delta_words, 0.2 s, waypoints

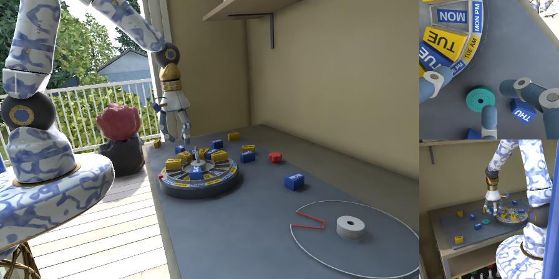R -119 211 760, 1 100 -1, -54 1 84, 47, tips 0 -52 147, 19 11 146, -18 10 146. Base. Camera 318, -3 29 96, 100 10 0

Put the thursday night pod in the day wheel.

R left 11 down 10 away 56 cw 2 close 1t500500500i500501499m500500500 B500500500
